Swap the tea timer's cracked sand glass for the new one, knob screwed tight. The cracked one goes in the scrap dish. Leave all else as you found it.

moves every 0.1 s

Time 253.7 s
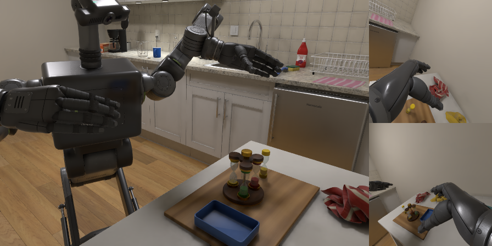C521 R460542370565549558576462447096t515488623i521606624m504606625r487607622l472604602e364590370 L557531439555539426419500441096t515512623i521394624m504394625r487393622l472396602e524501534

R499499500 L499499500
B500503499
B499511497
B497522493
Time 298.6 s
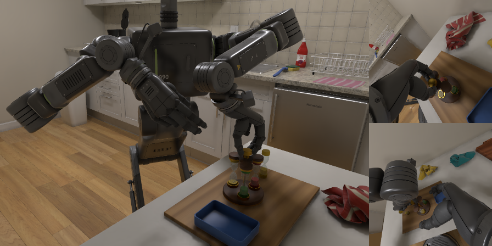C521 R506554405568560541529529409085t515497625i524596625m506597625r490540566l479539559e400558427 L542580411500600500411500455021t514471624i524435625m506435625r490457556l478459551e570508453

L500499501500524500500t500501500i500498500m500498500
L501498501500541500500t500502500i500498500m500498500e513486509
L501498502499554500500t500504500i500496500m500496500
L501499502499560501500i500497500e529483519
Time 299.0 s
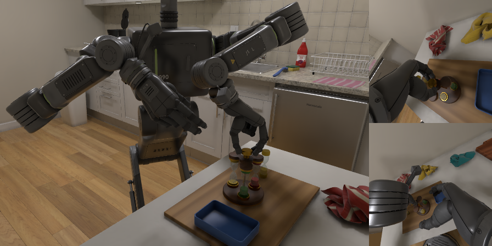C521 R506554405568560541529529409085t515497625i524596625m506597625r490540566l479539559e400558427 L542580411500600500400500496025t514473624i524433625m506433625r490457556l478459551e575503457

L501499502500561501500t500503500m500498500r500501502l500501501
L501499502500561500500i500499500r500502506l501503503e540491527
L501499502500561500500m501499500r500501505l501502505
L501499501500562501500r500501503l500501503e546500536
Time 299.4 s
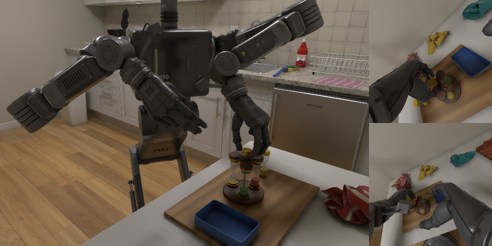C521 R506554405568560541529529409085t515497625i524596625m506597625r490540566l479539559e400558427 L542580411500600501442499581032t514476624i524430625m506430625r490459560l479461554e591499468

L502499501499561501500r500500502l500500502
L502499501499552501500r500500502l500500502
L501499501499543501500r500500502e519500522
L501499500500539501500r500500502l501500502
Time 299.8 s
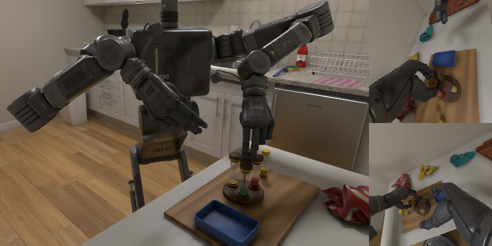C521 R507554406568560541529529409085t515497625i524596625m506597625r490540566l479539559e400558427 L543580412500600501515499599032t514477624i524430625m507429625r490459563l478461557e604500481

L501498500500536500500r500500502e505494510
L500499500499532500500r500500502l500500502e507505506
L500498499499529501500e513524504
L500499500500530501500e516540502
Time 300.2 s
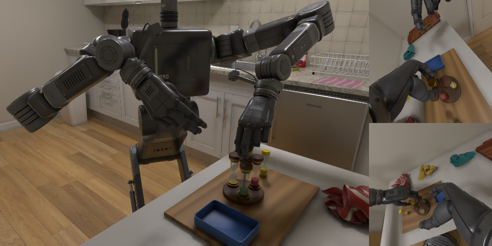C521 R506554406568560541529529409085t515497625i524596625m506597625r490540566l479539559e400558427 L543579411500600500558500582032t514477624i524430625m507429625r490459565l478461559e607503484

Re500501500 L501499501500532500500r500500501e514550499
L500500501499537500500e507554494
L500499501499540500500e498549488
L500500501500545500500
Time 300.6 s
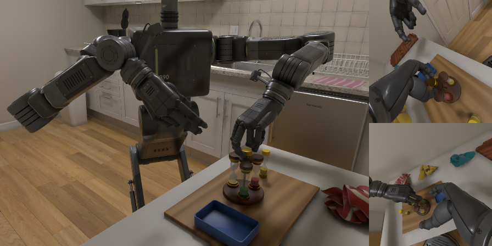C521 R507554406568560541529529409085t515497625i524596625m506597625r490540566l479539559e401558427 L543580411500600500587500550032t514477624i524430625m507429625r490459566l478461559e610524482

L500498500500552500500
L499499500499558501500e467511463
L499499500499561501500
L499499500499562500500
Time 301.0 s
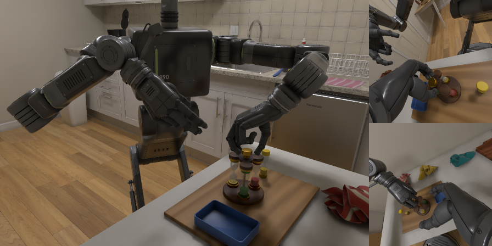C521 R507554405568560541529529409085t515497625i524596625m506597625r490540566l479539559e401558427 L543580411499600500594501466032t514477624i524430625m507429625r490459566l478461559e599530468

L499499501499562499500e450496464
L499499501499562499500e450489469
L499498501499562499500e453479476
L500499501499558499500e460476482
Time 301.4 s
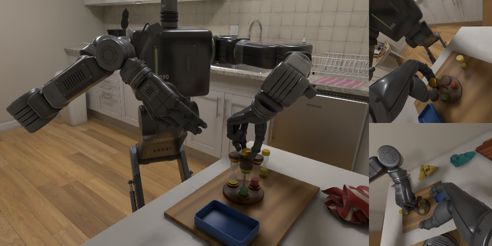C521 R506554405568560541529529409085t515497625i524596625m506597625r490540566l479539559e400558427 L542580411498600500533501406032t514477624i524430625m507429625r490459566l478461559e580527455

L501498500499546498500
L502498500499532498500e482486494
L502499501500516499500
hold
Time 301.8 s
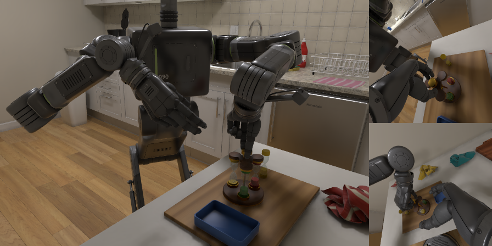C521 R506554405568560541529529409085t515497625i524596625m506597625r490540566l479539559e400558427 L543579411499600501485500401032t514477624i524430625m507429625r490459566l478461559e572520452

hold
hold
Li500502500m500501500
Lt501496500i500505500m500504500
hold
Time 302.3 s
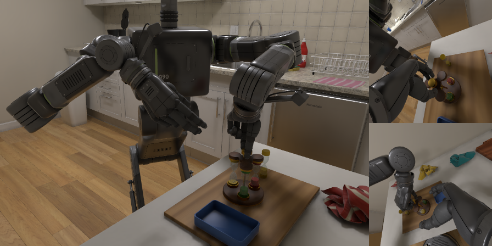C521 R506554405568560541529529409085t515497625i524596625m506597625r490540566l479539559e400558427 L543580411500600501485501401030t515476624i524432625m507431625r490459566l478461559e572521452

Li500505500m500504500
Lt500497500i499504500m500504500
Li499500500m500504501
Lt500497500m500499500
Lt501494498i499506498m500503498r500500499
Lt501485496i499511497m499508496r500500497l501499498
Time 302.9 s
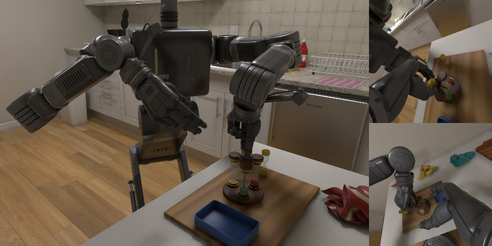C521 R506554405568560541529529409085t515497625i524596625m506597625r490540566l479539559e400558427 L543580411500600501485501401021t515471624i524435625m507434625r490459566l478461559e572521452

L500499501t502483495i499512497m499510496
L500499501499499500500t502483495i499512497r500500497l501499497
L500499501499490500500t502482495i498512497m500510497r500500497
L501500501500477500500t502480494i498513496r500500497l500500498
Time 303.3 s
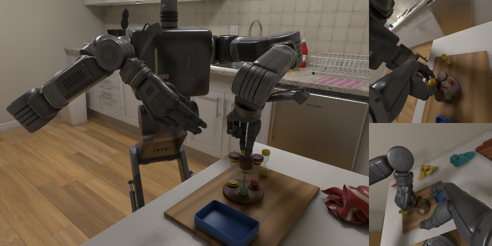C521 R506554406568560541529529409085t515497625i524596625m506597625r490540566l479539559e400558427 L543580411500600500495500400019t515470624i524436626m506436625r490459562l479460556e572521452

L501501500500461500500t502479493m500510496r500500497l500500498e517505507
L501502500500448500500t502478492i497514495r500500497l500500498
L502502501500440500500t502480493i497513496l500499498e541503520
L502502501500438500500t502481494r500499497l500499498
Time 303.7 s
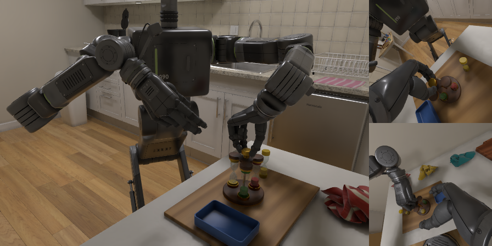C521 R506554406568560541529529409085t515497625i524596625m506597625r490540566l479539559e400558427 L543580411500600500563500422019t515470624i524436626m506436625r490459559l479459553e583523457

L501501501500437500500e550497533
L501501501500437500500t502482494i498512496m499509497l500499498
L501502501500437500500r499499499e544491540
L501502501499438500500t502483494m500508497
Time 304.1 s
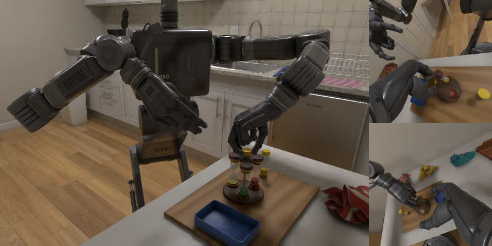C521 R507554406568560541529529409085t515497625i524596625m506597625r490540566l479539559e400558427 L543580411501600501600499501019t515470624i524436625m506436625r490458556l478458551e602520472

L501501501499445501500r499499499e526478533
L501501501499454501500t502482494m500508497
L501502501500459500500t503480494m500509497
L501501501500465500500t503479493i498512496r500499500e495462509
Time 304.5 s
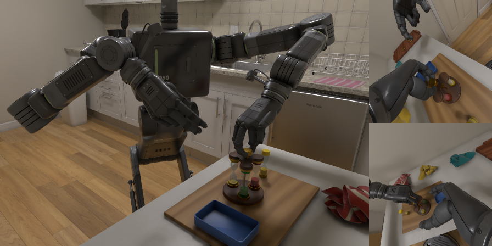C521 R507553406568560541529529409085t515497625i524596625m506597625r490540566l479539559e401559427 L543580411500600500579500562019t515471624i524437625m506437624r490458556l478458551e608509483

L501501501500472500500
L500502501500476499500e477455497
L501502501500478499500t502480493
L501502501500478499500e475466496
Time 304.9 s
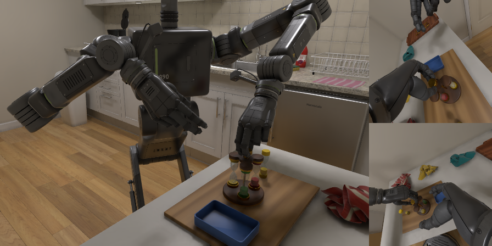C521 R506554406568560541529529409085t515497625i524596625m506597625r490540566l479539559e401558427 L543580411499600500553500585019t515471624i525437625m507437625r490457556l478458551e600492482

L501502502501477499500e490489497
L501502502501472499500e506513497
L501502501500466500500e514529494
L501502501499462500500e508531488
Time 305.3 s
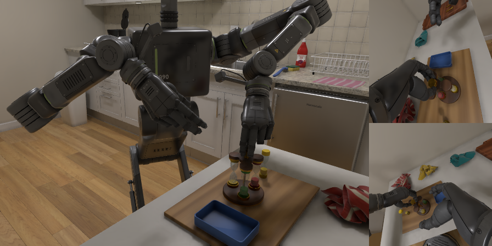C521 R507553406568560541529529409085t515497625i524596625m506597625r490540566l479539559e401558427 L542580411499600500514500599019t514471623i525437625m507436625r490457556l478458551e601494481

L501502501500455499500t504480494
L501502501501445499500
L500502501501440499500e459499464
L500502501501438499500
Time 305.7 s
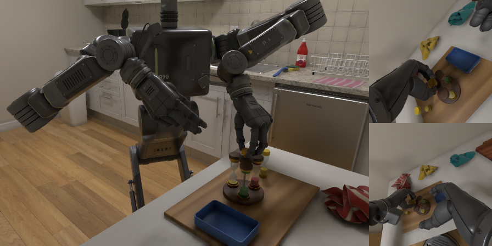C521 R506553406568560541529529409085t515497625i524596625m506597625r490540566l479539559e401558427 L542580411498600500440499580019t514471624i525438625m507437625r490457556l478458551e592498470

L500501501501437499500e452505466
L500501501501438499500t505480494i497509497m499507497
L500501501501438499500e461514475
L500501502502439499500e464512480
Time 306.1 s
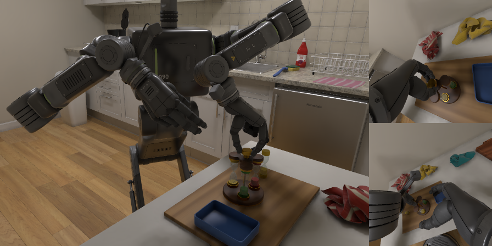C521 R506554406568560541529529409085t515497625i524596625m506597625r490540566l479539559e401558427 L543580411499600499401499515019t514471624i523438625m506437624r490457556l478458551e576501458

L500501502501447499500t505478493i499510497m500508497
L500501501501459500500
L500498501501475500500
L500495501501489500500
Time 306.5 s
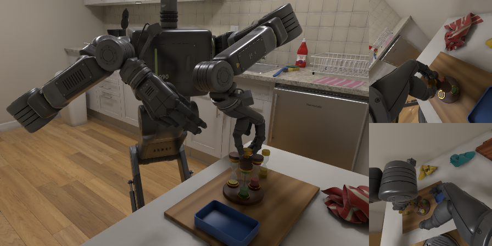C521 R506554405568560541529529409085t515497625i524596625m506597625r490540566l479539559e401558427 L543579411500600500411500455019t515470624i525437625m506436625r490457556l478458551e568505454

L500493501
L500492502t503481494i497512496m500508497
L501494502
Lt502482494
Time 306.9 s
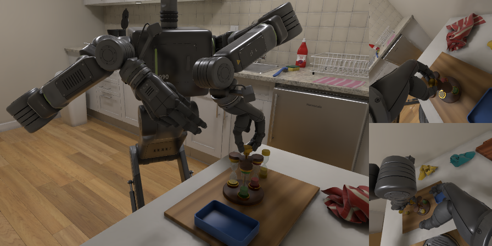C521 R506554405568560541529529409085t515497625i524596625m506597625r490540566l479539559e400558427 L542577411500600500411500454019t516471624i524436626m506437625r490457556l478458551e568504454

Li498511496
hold
hold
L502497505500506500500
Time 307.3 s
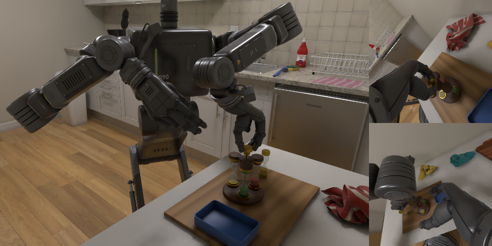C521 R506554405568560541529529409085t515497625i524596625m506597625r490540566l479539559e400558427 L543577411500600500411500454019t516471624i524436625m506437624r490457556l478458551e568504454

L504496510500513500500t502480493i498512496e509489507
L507495519499524500500e518482513
L509496527499534500500e527480519
L508500532500541501500e531484521
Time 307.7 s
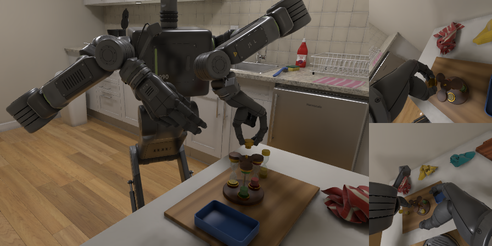C521 R506554405568560541530529409085t515497625i524596625m506597625r490540566l479539559e400558427 L545576419500600499400500492019t516470624i524436625m506437625r490457556l478458551e575498459

L505506533500543500500e530488521
L501513532500545500500e526494518
R501500501500500501500 L496520530500544500500e523500514
R507504501498502502500 L492527527501543500500e518507508
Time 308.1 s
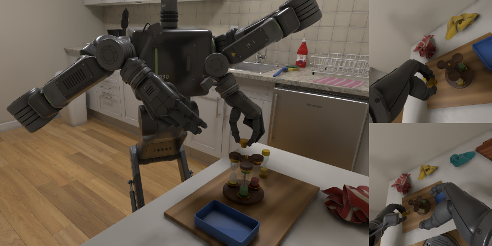C521 R507554406568560541529529409085t515497625i524596625m506597625r490540566l479539559e401558427 L545581430500600499412500547019t516470624i524436625m506436625r490457556l478458551e586495467

R515510502497504505500 L490533523500541500500e514514503
R528519504495509509500 L488538518500539500500e512523498
R539527505492513512500 L488540514500536500500e519537498
R548532506490515514500 L490537509500529501500t501480493
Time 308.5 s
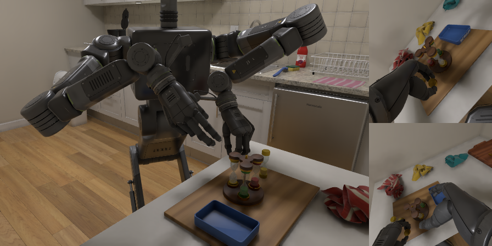C521 R519564406564572526512523404085t515497625i524596625m506597625r490540566l479539559e412559423 L539599439500600501456499590019t516470624i524436625m506436625r490457556l478458551e592505467

R551534506489516515500 L494532505499521501500e522547505
R549531505489517516500 L498523502499511500500e519541506
R544528505490517515500e569487491 L500516502e510529504
R532520504492513512500e553479493 L499508500
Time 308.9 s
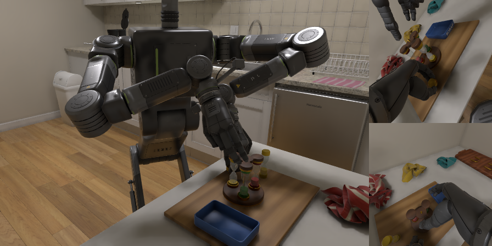C521 R539577408550587501486509401085t515497625i524596625m506597625r490540566l479539559e441558419 L538608439500600500469500595019t515470624i524436625m506436625r490457556l478458551e598520468

R518512502494509508500e533478495 L499503500
R507505501497504504500e517484497
Re505489497 L499500500500500500500
R500500500500500500500
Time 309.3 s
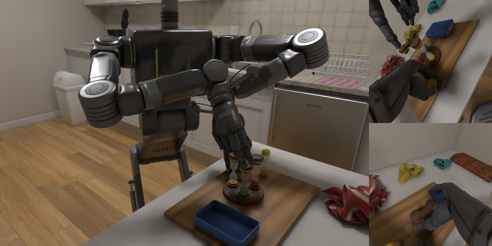C521 R542580408545589494480504402085t515497625i524596625m506597625r490540566l479539559e449551417 L538608439500600500469500595019t515470624i523436625m506436625r490457556l478458551e598521468

hold
R499499501
hold
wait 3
R498499500
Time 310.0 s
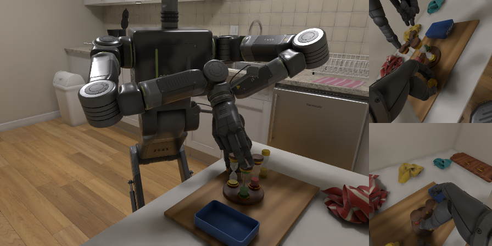C521 R542580408545589494480504402085t515497625i524596625m506597625r490540566l479539559e449550417 L538608439500600500469500595019t515470624i523436625m506436625r490457556l478458551e599521468

hold
hold
hold
R498507500t500502500i500499500e498496499 Lt501489497i499506498m500504498
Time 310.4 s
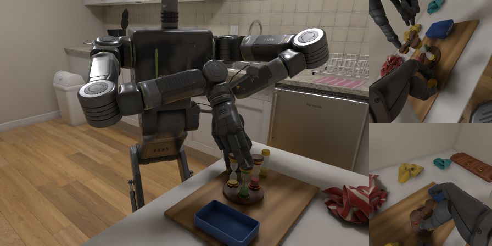C521 R541580408545589494480504402084t515497625i524596625m506597625r490540566l479539559e449550417 L538608439500600500469500595019t515471624i523436625m506436625r490457556l478458551e599521468

R497515500t500509501i500495501m500495500r500500499e496493498 L499498500t499500500i500501500m500501500
R497516500t500501500i500498500m500498500r500501500e496494498 L499497500t500501500i500499500m500499500
R498511500t500505500i500497500m500497500e498496499 L499495501t500501500i500498500m500498500
R498505501t501516500i499492500m500492500r500500498l500500498e498497499 L499493501t500501500i500498500m500498500
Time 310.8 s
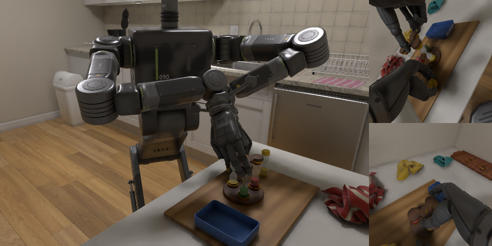C521 R541586407545589494480504402074t515503625i524592626m506593625r490541566l479539559e448548416 L538607439500600500469500595024t515473624i524434625m506434625r490457556l478458551e599521469

Rt500501500i500499500m500498500r500499500l500500501 L499491501t500502500i500497500m500497500
R499499501t500494499i500502500m500502500l500500501 L499492501t500507500i500493500m500493500r500502503l501502502
Rt499491499r500500501 L499494500r500503504l501502503
Rt500495499 L499496500r500502507l501502506
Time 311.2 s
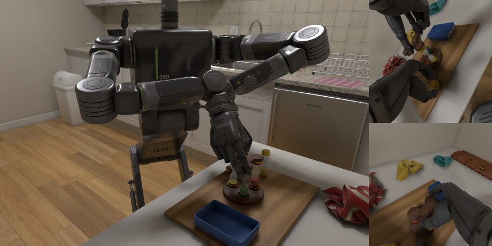C521 R541587407545589494480504402075t515502625i523592626m506592625r490540566l479539560e448548416 L538605439500600500469500595035t514478624i524428625m506428625r490459559l479460553e599519469

Rt500499500
Lr500500504l500501503
Lr500500502l500500502
Lr500500502l500500502
Lr500500502
hold
L499499500
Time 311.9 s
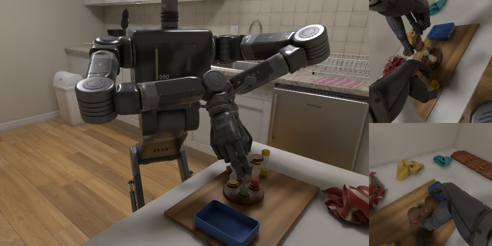C521 R541587407545589494480504402077t515501624i523592626m506593625r490540566l479539560e448548416 L538605439500600500469500595038t514480624i524427625m506427625r490460566l478461559e599518469

L498499500
hold
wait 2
Rt500505500i500497500m500495500
hold
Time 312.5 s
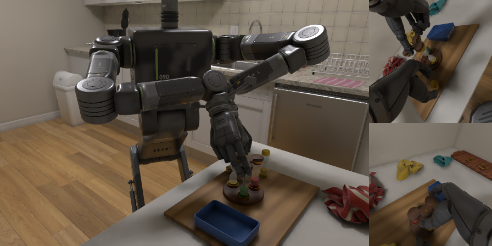C521 R541587407545589494480504402075t515502625i523592626m506592625r490540566l479539560e448548416 L538605439500600500469500595038t514480624i524427625m506427625r490460566l478461559e599519469

Ri500497500m500495500
Rt500504500i500497500m500495500
Rt500504500i500497500m500495500
Rt500504500i500497500m500495500
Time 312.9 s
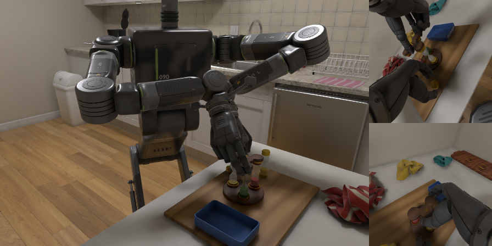C521 R541587407545589494480504402065t515507624i523588626m506586625r490540566l479539560e448548416 L538605439500600500469500595038t514480624i524427625m506427625r490460566l478461559e599519469

Rt500499500i500497500m501500500
Ri500497500
Rt500501500i500501500m500499500
Rt500509500i500499500m500496500r500500499l500500499
Rt501516499i500495500m500492499r500500497l500500497
Rt501519498i500492499m500491498l501500497
R499497501t501517499r500500497
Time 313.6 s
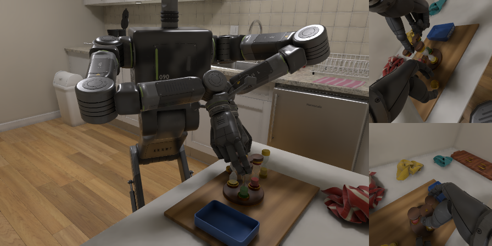C521 R541587407545589494480504402061t515509624i524585626m507584625r490540564l479539557e448548416 L538605439500600500469500595038t514480624i524427625m506427625r490460566l478461559e599519469

R499492501t501518498i499491499m499489498r500500497l501501498
R499486501r500500497l501500498
R499481501r500500497l500500498
R494480499501499501500i499492500r500500497l500500498e494478495 L499496501500502500500
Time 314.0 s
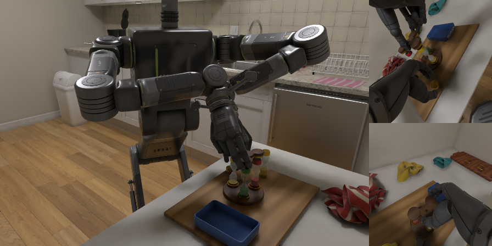C521 R541582407545589494480504402060t515509624i524585625m506584625r491540560l479540555e448545416 L538605439500600500469500595038t514480624i524427625m506427625r490460566l478461559e599519469

R484483496502496502500e482476494 L500490501500504501500
R467488491504494503500r500501498l500501498 L501480499501510503500
R450493487506491504500 L502470496502517505500
R440497485507490505500 L502463493503525506500
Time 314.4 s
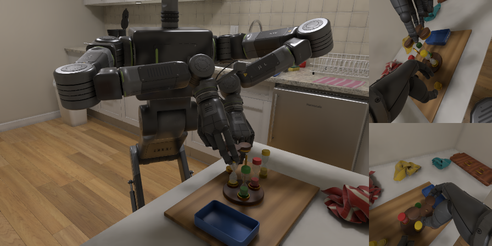C521 R529577404541591503488508401060t516509624i523585625m506584625r491540558l479541552e434538413 L538598438496600502483498598038t514480624i524427625m506427625r490460566l478461559e604512477

R435502485507490505500t500518499r499501499l500501499e432500511 L502462490504531508500e528477547
R442504487506491504500e441504515 L501466487503531508500
R454506490505493504500 L500475485502527508500
R465505492504494503500m501490499r500501499 L500482485502524507500
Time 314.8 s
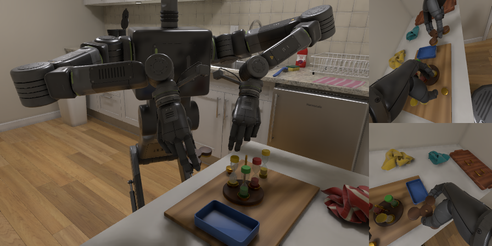C521 R505579398534593515500516401061t515509625i523585625m506584625r490541557l478542551e410538418 L539584434488599510524494597038t514480624i524427625m506427625r490460566l478461559e611503491

R469505493504495503500 L500486484502522506500e501498503
R476503495503496502500 L498488483502522506500e504516497
R484502497 L497492483502523506500e507535492
R489501499501498501500 L497493483502524506500e505542487
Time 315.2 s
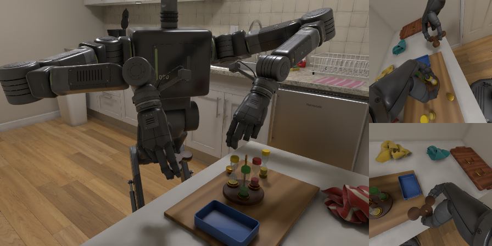C521 R495581396530593521505520402061t515509625i524585625m507584626r490542556l478542551e400538422 L538580426484597517554494584038t514480624i524427625m506427625r490460566l478461559e613508490

R492501500 L496497481503527507500e497541480
R495500500 L494501478503530508500
L494505481502526507500
L495505489501517505500
